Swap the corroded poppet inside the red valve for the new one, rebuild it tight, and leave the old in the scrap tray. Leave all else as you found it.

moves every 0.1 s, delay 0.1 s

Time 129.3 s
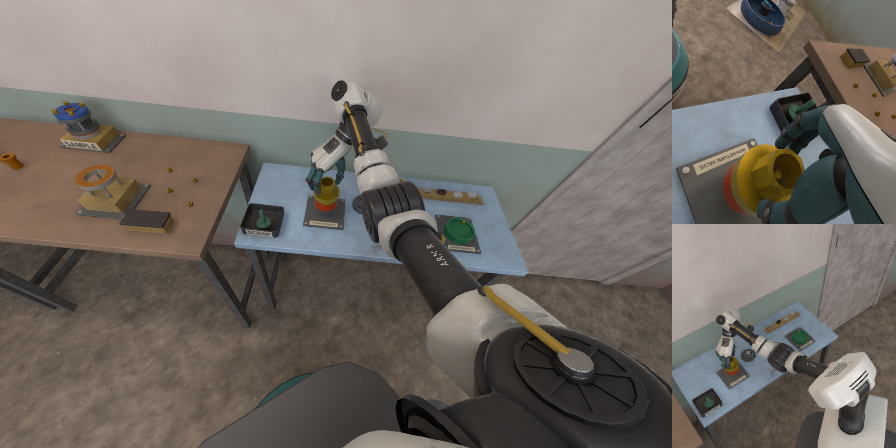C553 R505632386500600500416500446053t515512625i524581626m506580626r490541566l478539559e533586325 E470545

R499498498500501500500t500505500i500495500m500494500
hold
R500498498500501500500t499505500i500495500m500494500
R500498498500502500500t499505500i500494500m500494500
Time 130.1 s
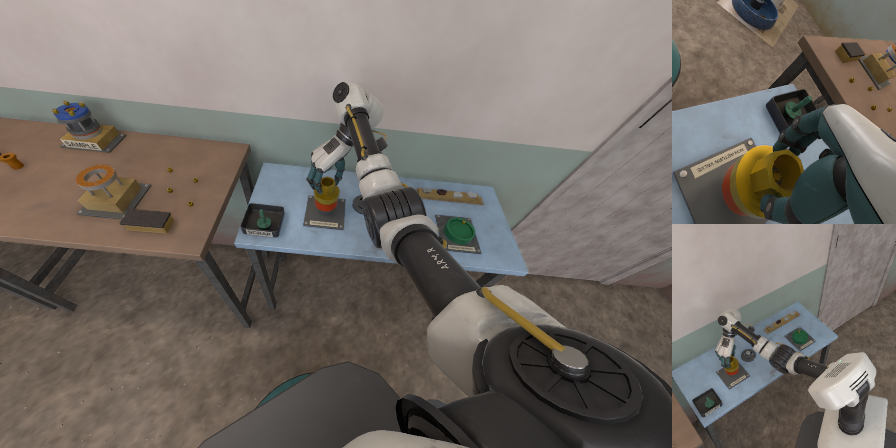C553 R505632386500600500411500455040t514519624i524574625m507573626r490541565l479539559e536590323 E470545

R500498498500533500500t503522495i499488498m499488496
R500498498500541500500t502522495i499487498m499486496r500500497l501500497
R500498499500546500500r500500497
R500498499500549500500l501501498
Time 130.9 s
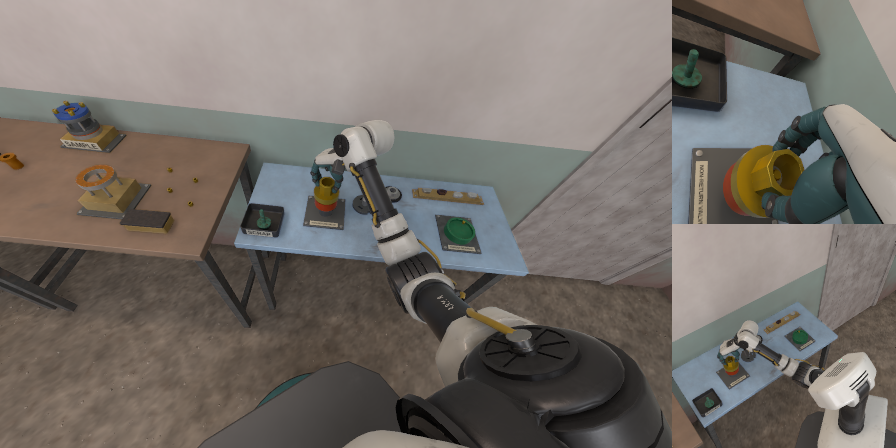C553 R505632386499600499431500573038t514520624i524573626m506573626r490541559l479539553e547615302 E470545

R501498498500552499500
R501498498500552499500r499501498l500501499
R500498498500552499500
R500498498500551499500
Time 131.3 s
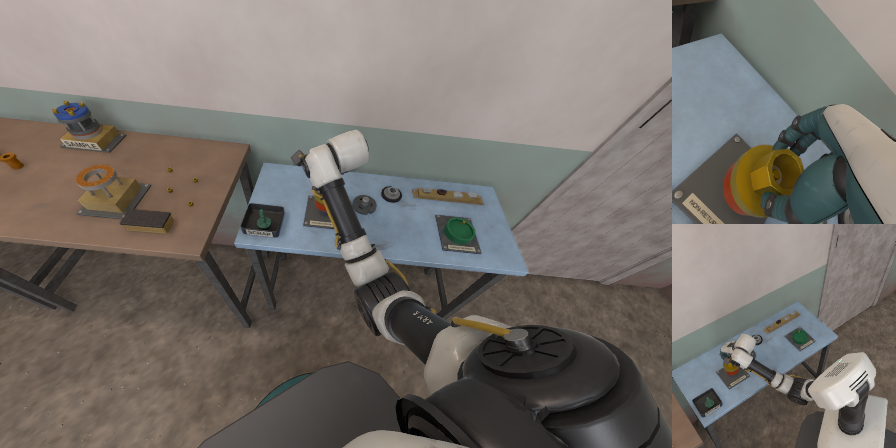C553 R505632386499600500499500600038t515520625i524573626m506573626r490542556l479540552e530619295 E470545

R500498498500552499500r500501499l500501499
R500498498499552499500
R500498498499552499500
R500498498499552499500
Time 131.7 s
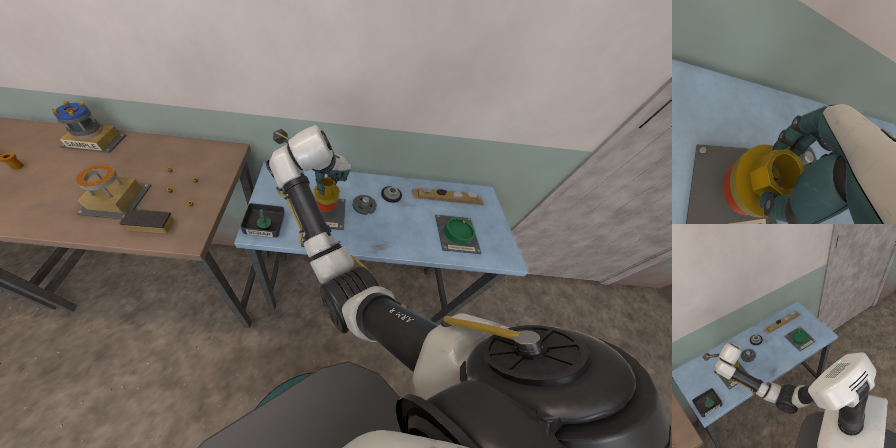C553 R506632387499600500574501568038t516520625i524573625m506572626r490543556l478541551e515613298 E470545

R500498498500551499500
R500498498500550499500
R500498497500537499500
hold
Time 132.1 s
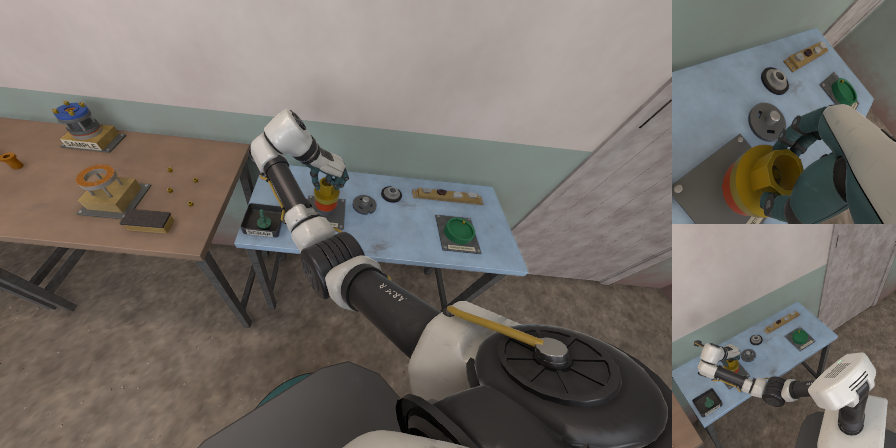C553 R506632386500600500599500517038t516520625i524573625m506572626r490543556l478541551e508599307 E470545

R500497498500504500500
hold
R500498498
Rt499520495i498489498m500489496
R500498498500498500500t499509498i499495499m500495498
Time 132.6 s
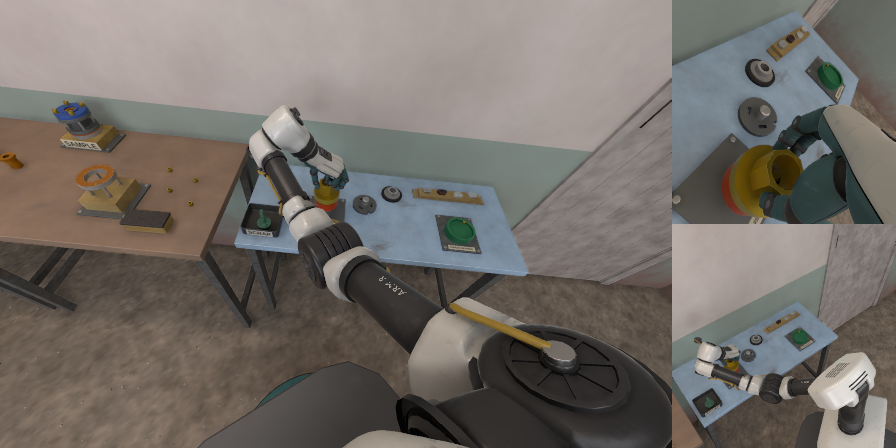C553 R506632386500600500599500513038t516520625i524573625m506572626r490543556l478541551e508598308 E470545

Rt500499500i500501500m500501500
R499498498500497500500t500498500i500503500m500503500
R499498498500495500500t500496500i500504500m500505500
R499498499500489501500t499493500i500507500m500509500r500498502l500499502
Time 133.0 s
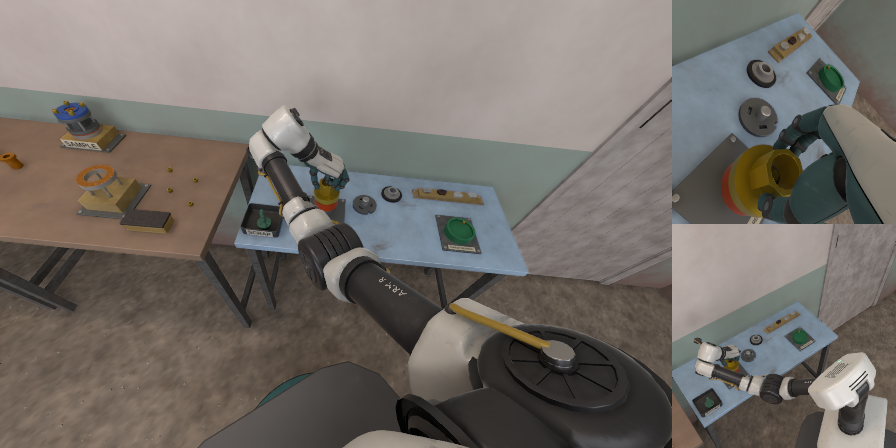C553 R506632386500600500598500518046t517516625i524577626m506576626r490543556l478541551e508599308 E470545

R500498499500482501500t498495500i499506500m500506500r500498506l500498505
R500498499500471500500t499498500i499503500r500499505
R500499499501458500500t499500500r500500503
R500499499501451500500i500499500r500501504l501500502
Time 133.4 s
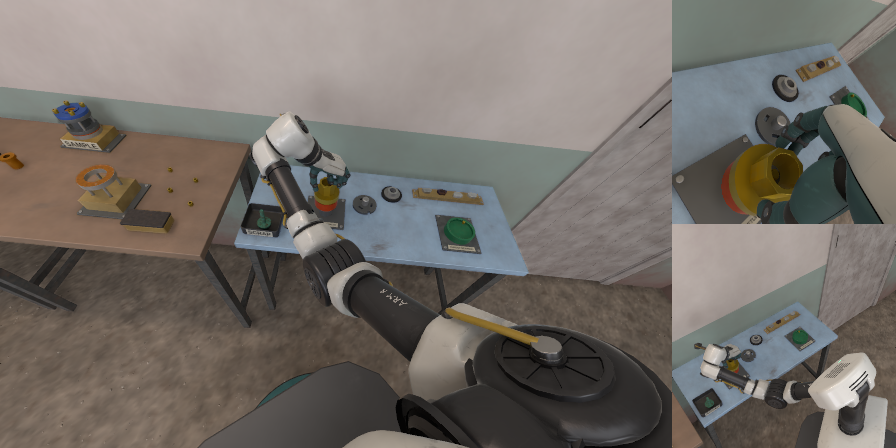C553 R505632386500600499584501555054t516512625i524581626m506581626r490541561l478539555e512608301 E470545

R500498498500449500500t499501500
R500497499500449500500r500500502l501500502
R500498499500448500500r500500502l500500502
R500498499501448500500
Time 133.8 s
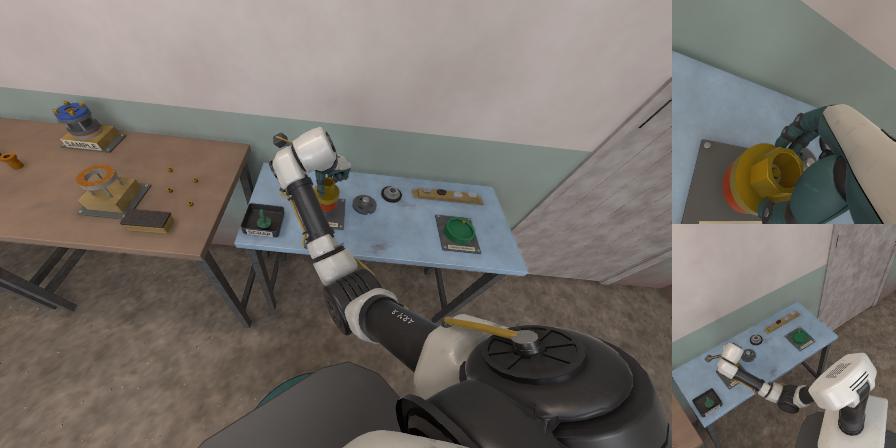C553 R505632387500600499524501597053t515513625i524580626m506581626r490541564l479539558e524618295 E470545

R500498499500449500500r500499501l500500502
R500498499500448500500r500499501
R500498499500449501500
R500499498500448501500
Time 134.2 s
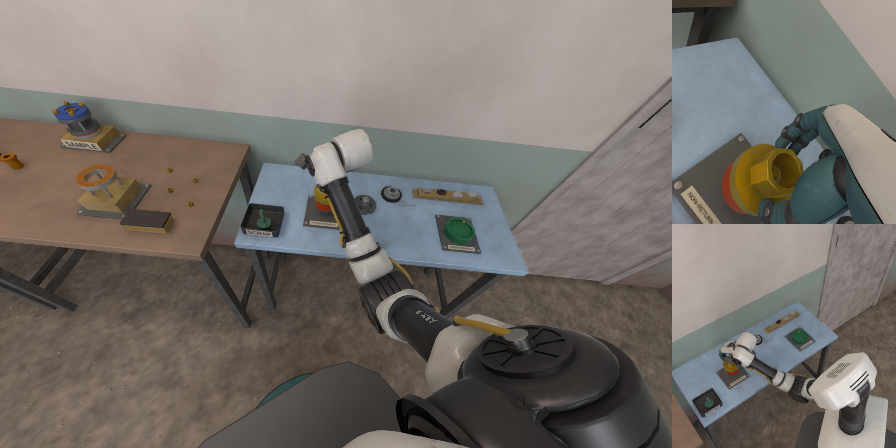C553 R505632387501600500452500588053t515513625i524580626m506581626r490540566l478539560e541618298 E470545

R500498498499448501500
R500498499499449500500
R500498500499449500500
R500498499499448501500
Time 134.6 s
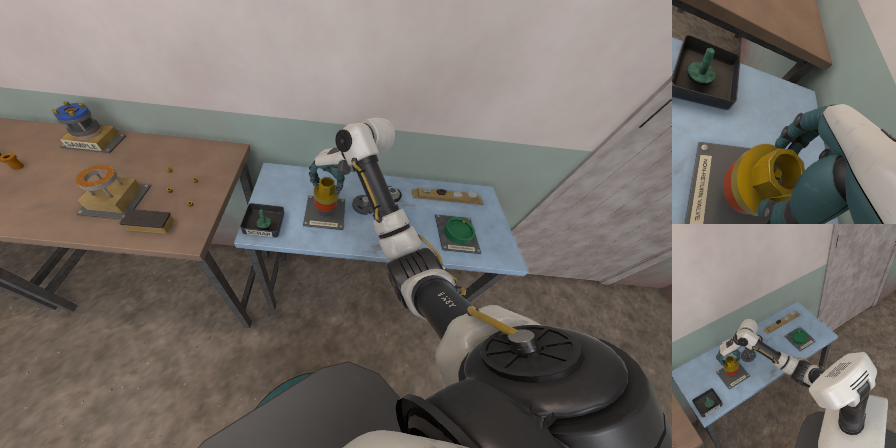C553 R505632386501600500405501531053t515513625i524580626m506581626r490540566l478539560e549609309 E470545

R500497499499449501500
R500497499500454501500
R499497499500461501500
R500498498500466500500
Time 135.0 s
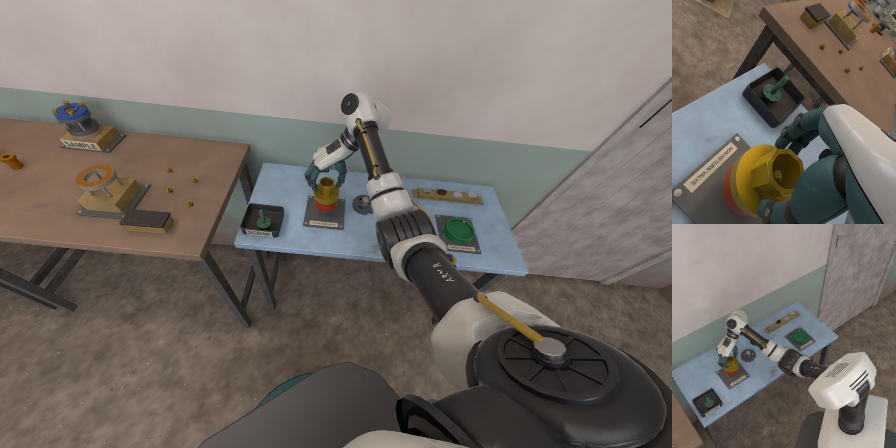C553 R505632386500600499406500467053t515513625i524580626m506581626r490540566l478539560e539594321 E470545

R500497498500475500500
R500497498501488500500
R501498498501497499500
hold
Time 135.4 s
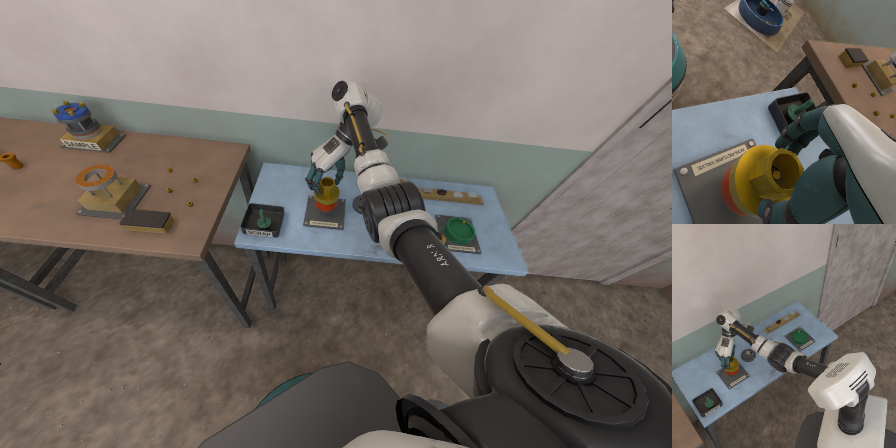C553 R505632386500600500416500446053t515513625i524580626m506581626r490540566l478539560e533586324 E470545

hold
Rt500501500i500499500m500498500
Rt500505500i500495500m500494500
R500498498500501500500i500495500
R500498498500502500500t500505500i500495500m500494500
Rt500504500i500494500m500494500
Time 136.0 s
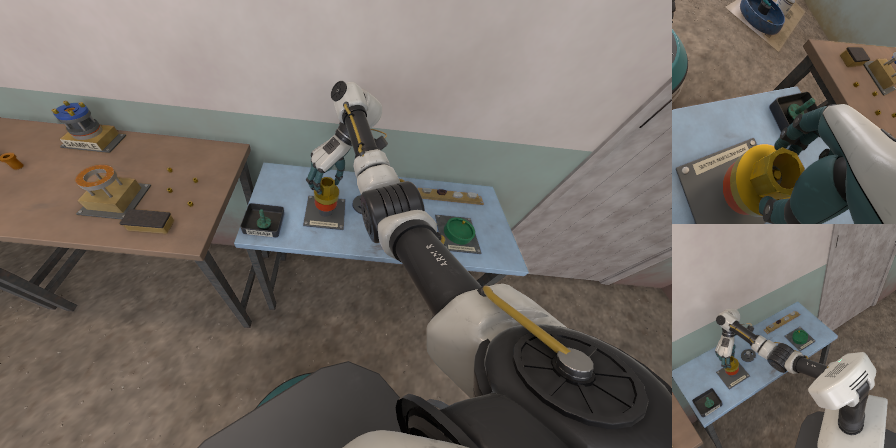C553 R505632386500600500415500447044t515517625i524576626m506576626r490540566l478539560e533586324 E470545

R500498498500502500500t500504500i500494500m500499500
R500498498500505500500t500501500i500499500m500498499
R500498498500513500500t501509498i499496499m500494498r500500499l500500499
R500498498501522500500t502517496i499493498m500490497r500500497l501500497
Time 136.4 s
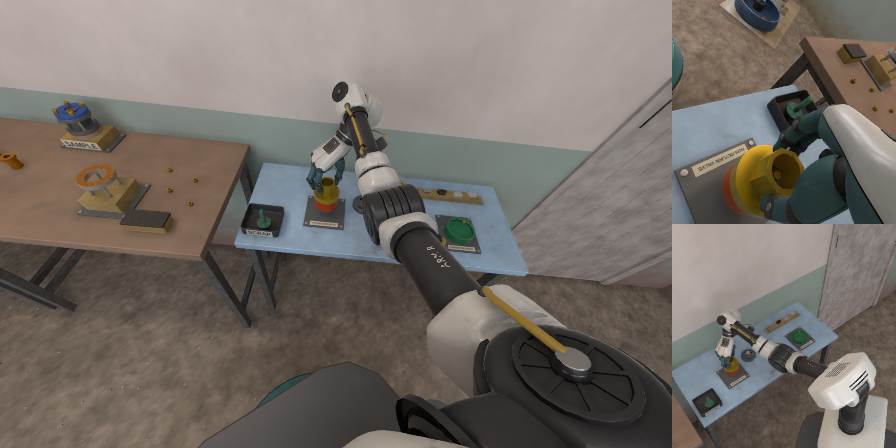C553 R505632386500600499412500452041t514518625i524573626m506574626r490540566l478539560e536590323 E470545

R500498498501533500500t502517496i499492498
R500498498500540500500t503519496i499491498m500490497r500500497l501501497
R500498498500546500500t503520496i499490498m500489497r500500497l501500497
R500498498500549500500t503521495m500489496r500500497l500500498
